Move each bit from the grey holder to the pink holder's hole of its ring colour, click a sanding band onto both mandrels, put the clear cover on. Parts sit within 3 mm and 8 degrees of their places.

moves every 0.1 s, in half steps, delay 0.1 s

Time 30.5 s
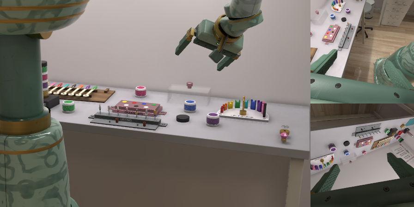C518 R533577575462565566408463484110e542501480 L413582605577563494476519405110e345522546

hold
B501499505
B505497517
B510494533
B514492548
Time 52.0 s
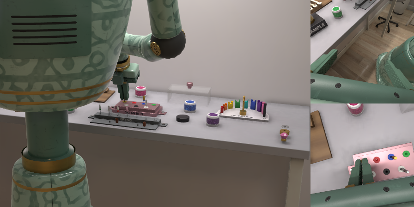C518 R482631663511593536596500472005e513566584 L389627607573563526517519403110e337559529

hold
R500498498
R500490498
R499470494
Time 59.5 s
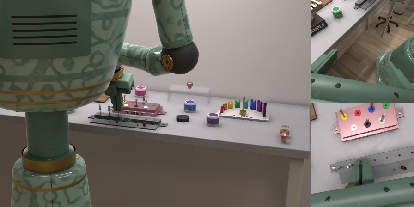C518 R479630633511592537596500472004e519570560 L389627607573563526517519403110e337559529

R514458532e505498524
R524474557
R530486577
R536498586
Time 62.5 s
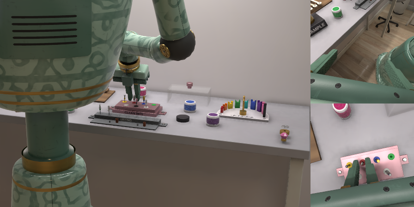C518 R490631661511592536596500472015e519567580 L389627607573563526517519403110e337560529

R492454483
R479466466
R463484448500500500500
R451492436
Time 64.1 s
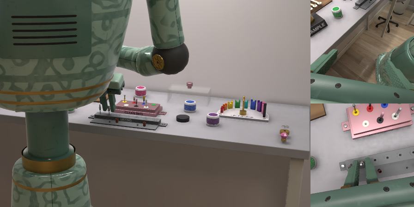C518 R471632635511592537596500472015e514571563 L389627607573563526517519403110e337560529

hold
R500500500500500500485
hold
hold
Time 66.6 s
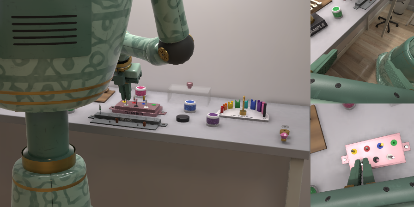C518 R484629655511592537596500472006e518568575 L389627607573563526517519403110e337560529

R500512498
R500508498
hold
hold
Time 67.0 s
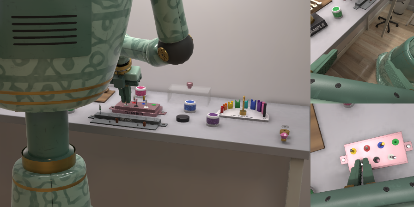C518 R484631655511592538596500472006e517568575 L389627607573563526517519403110e337560529

R500500500
hold
R500500500500500500510
R500500500500500500509
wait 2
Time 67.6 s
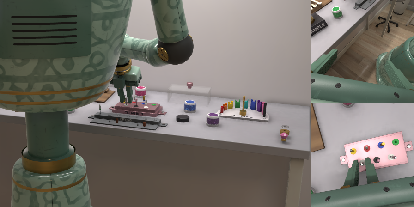C518 R484631655511592537596500472016e517568575 L389627607573563526517519403110e337560529

R499488496
R499464492
R490454483
R470464472e492506483
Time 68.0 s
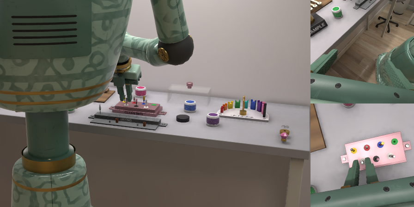C518 R484628654511592537596500472015e518568574 L389627607573563526517519403110e337560529

R448482455
R427494439
R423502436
R436508446
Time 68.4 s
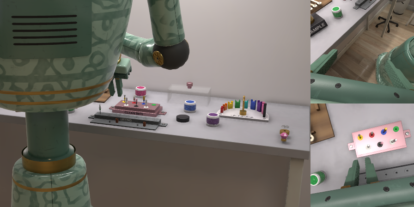C518 R472623643511592537596500472015e510571567 L389627607573563526517519403110e337560529

R459520465
R482534484
R496540497
R502532500e510498511
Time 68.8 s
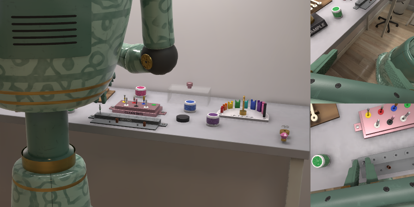C518 R464627637511592537596500472015e507572565 L389627607573563526517519403110e337560529

R502518500
R500508500
hold
hold
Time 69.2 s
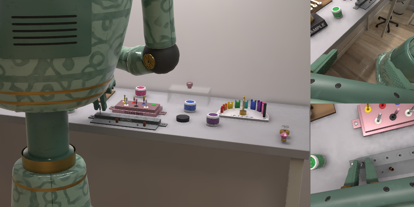C518 R464632637511592537596500472015e508572566 L389627607573563526517519403110e337560529

hold
R502498500502500500485
hold
R500500498
hold
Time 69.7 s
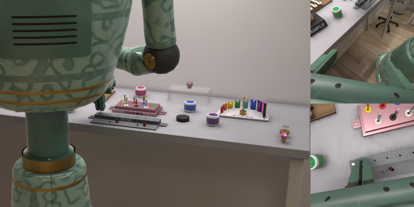C518 R464632637511592538596500472005e508572566 L389627607573563526517519403110e337560529

R500486500
R500456500
R511438505
R532446514
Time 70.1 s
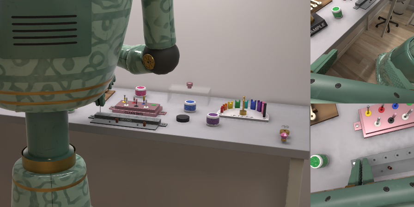C518 R465625637511592538596500472004e508572564 L389627607573563526517519403110e337560529

R560464526
R582476537e555488517
R595482544498500500500e566482523
R599488547e566478523
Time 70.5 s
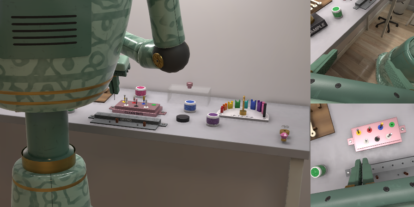C518 R480619644511592538596500472004e518570567 L389627607573563526517519403110e337560529

R599496545e563476520
R601502545e561474520
R590508540e553476517
R573516533
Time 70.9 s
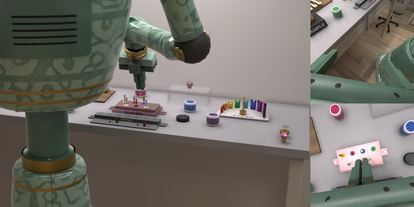C518 R498618653511592537596500472004e528566570 L389627607573563526517519403110e337560529

R545526520
R519538510
R506538501
R500522498
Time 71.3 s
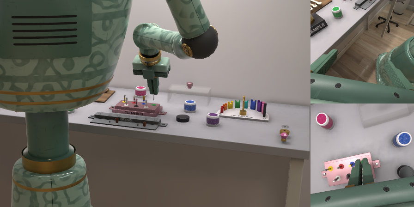C518 R506625657511592537596500472004e533564573 L389627607573563526517519403110e337560529

hold
hold
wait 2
R500502500
R500506500
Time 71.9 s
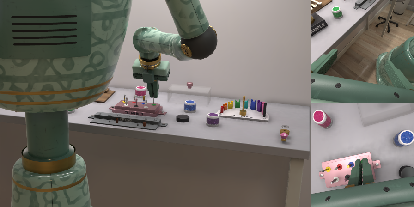C518 R506627657511592537596500472004e532564573 L389627607573563526517519403110e337560529

R500508500
R500510498
R500512498
R500512498
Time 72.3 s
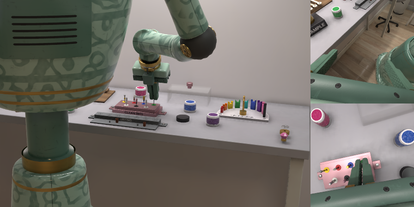C518 R507629656511592538596500472004e531564573 L389627607573563526517519403110e337560529

R500512500
R500510500
hold
hold
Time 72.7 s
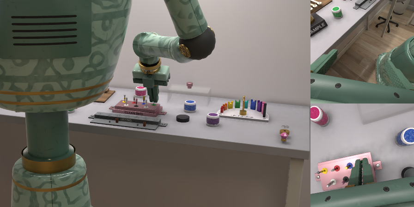C518 R507631657511592538596500472004e531564573 L389627607573563526517519403110e337560529

R500500500
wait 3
R500498500500500500514
hold
hold
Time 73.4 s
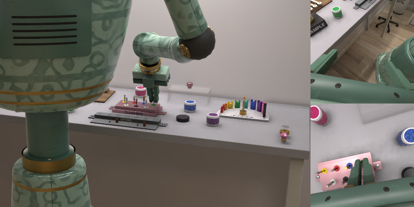C518 R507631657511592537596500472018e531564573 L389627607573563526517519403110e337560529

hold
hold
R500484498
R499460494
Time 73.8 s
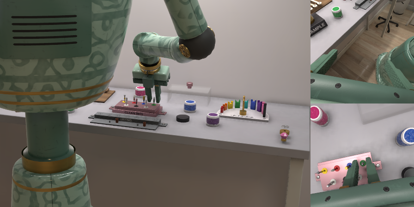C518 R506630657511592537596500472018e531564573 L389627607573563526517519403110e337560529

R497456480500498500500
R493470461500494500500
R488488441500492500500
R486496425498488500500
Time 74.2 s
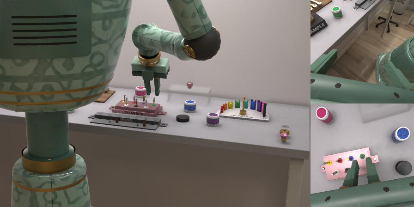C518 R505623649510592538597500475018e535564566 L389627607573563526517519403110e337560529

R485502415498486500500
R484506413498486500500
R484512411500486500500e527486444
R482516414500486500500e525484446
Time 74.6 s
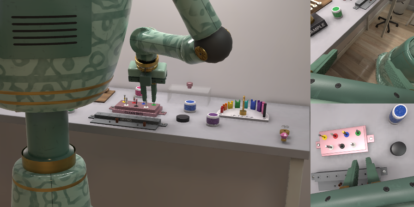C518 R501624631506592538599500485018e541561554 L389627607573563526517519403110e337560529

R484520423498488500500e518486455
R488520441498492500500e510488466
R493524463500494500500
R498528484
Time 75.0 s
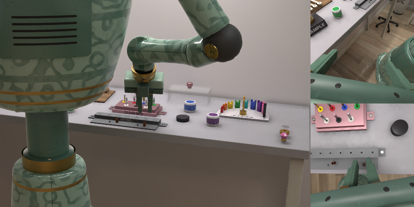C518 R499628619503593538600500492018e543559547 L389627607573563526517519403110e337560529

R500524498
hold
hold
hold
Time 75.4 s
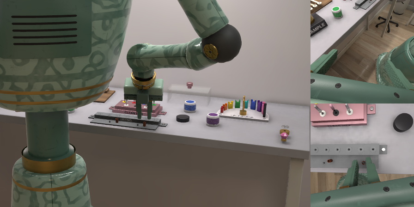C518 R499631618503592538600500493018e543559546 L389627607573563526517519403110e337559529

hold
R500500500
R502510500
R502520500
R502522500
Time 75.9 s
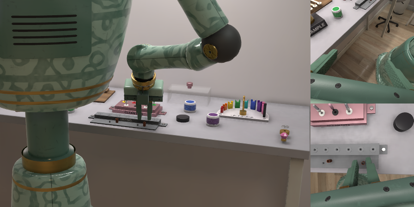C518 R499633618503593538600500493018e542560547 L389627607573563526517519403110e337559529

R500518500
R500510498
hold
R500500500
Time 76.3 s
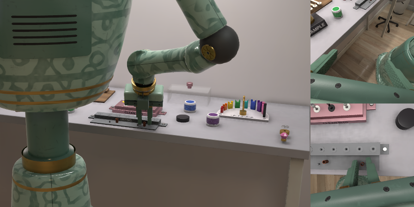C518 R499636618503592538600500493018e541560547 L389627607573563526517519403110e337559529

hold
R500500500500500500482
hold
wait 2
R500494500
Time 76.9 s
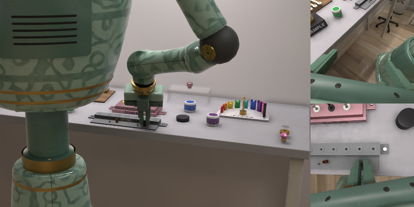C518 R499636618503592538600500493007e541560547 L389627607573563526517519403110e337559529

R500474500
R501454504500502500500
R501450522498506500500
R502458548498510500500
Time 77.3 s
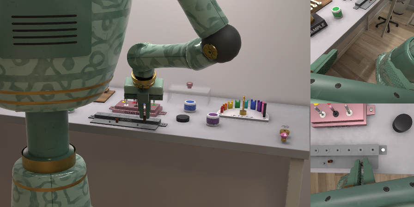C518 R499629620503593538600500491007e542560547 L389627607573563526517519403110e337559529

R502466574500514500500
R502472591500516500500e468522563
R503480596500518498500e463520572
R503486594500518500500
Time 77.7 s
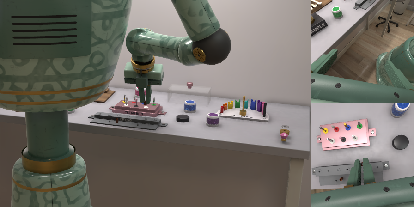C518 R499623635507593537598500482007e538563555 L389627607573563526517519403110e337560529

R502496578502514500500
R501504556502510500500
R502506530
hold
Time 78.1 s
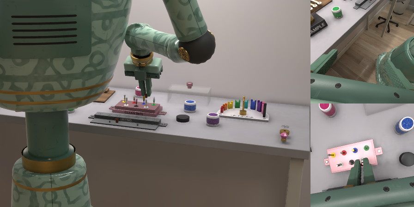C518 R500623650511593536596500472007e530566568 L389627607573563526517519403110e337559529

hold
hold
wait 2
R500502500
R500508498
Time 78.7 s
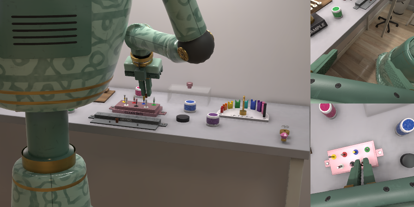C518 R500623650511592536596500472007e530566568 L389627607573563526517519403110e337559529

R500510498
R500512498
R500512500
R500510500
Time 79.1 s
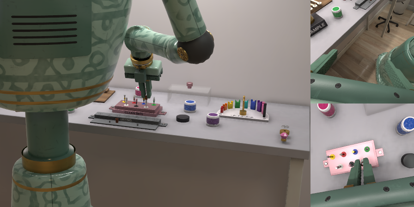C518 R500625650511592536596500472007e530566568 L389627607573563526517519403110e337559529

R500510500
R500508500
R500504500
hold
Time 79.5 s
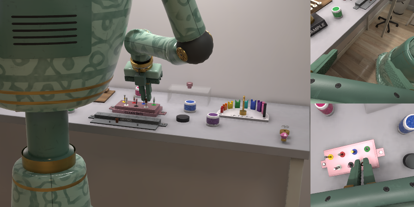C518 R500628650511592536596500472007e529566568 L389627607573563526517519403110e337559529

hold
R500500498500500500510
R500500500500500500507
hold
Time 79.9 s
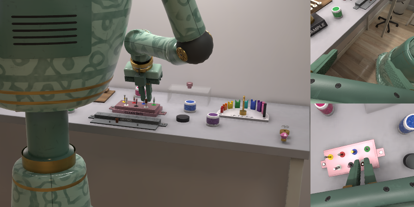C518 R500628650511592536596500472017e529566568 L389627607573563526517519403110e337559529

R500498500
R499496496
R499490492
R505488491
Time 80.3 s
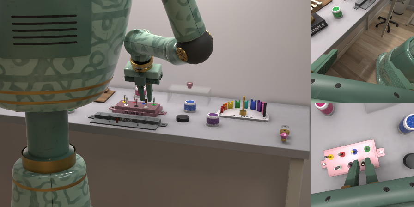C518 R500627650511592536596500472014e529566568 L389627607573563526517519403110e337559529

R515492492
R517500494
R510508497
R504514499
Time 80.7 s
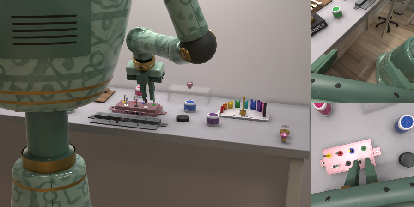C518 R502626648511592536596500472014e531565566 L389627607573563526517519403110e337559529

R500516500
R500520500
R502526500
R502528500
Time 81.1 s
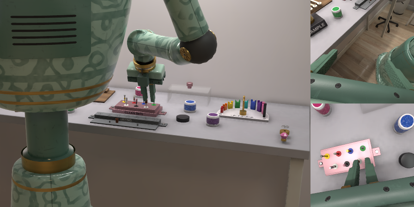C518 R502627648511592537596500472014e531565566 L389627606573563526517519403110e337559529

hold
hold
hold
hold
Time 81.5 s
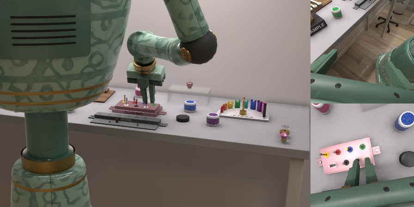C518 R502628647510592538596501472014e531565566 L389627606573563526517520403110e337559529

R503498504
R500476498
R482466486
R463474465e489508481
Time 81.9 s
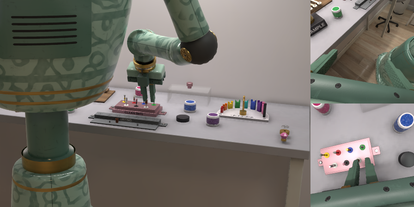C518 R502626648510592537596500472014e531565565 L389627607573563526517519403110e337560529

R442490447e478514473
R431502439e467516464
R425512433e458518459
R427518437e458516461
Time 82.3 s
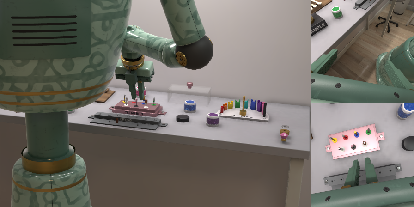C518 R490624636511592537596500472014e525569558 L389627607573563526517519403110e337560529

R440524445e464512471
R456526459e475506479
R477528479e487502494
R493528493498500500500
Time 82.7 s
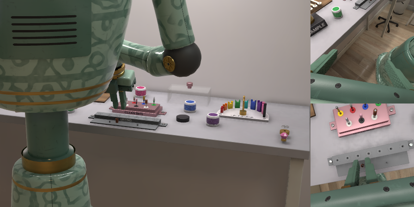C518 R478629626511592537596500472014e520571553 L389627607573563526517519403110e337560529

R500518500
hold
hold
hold
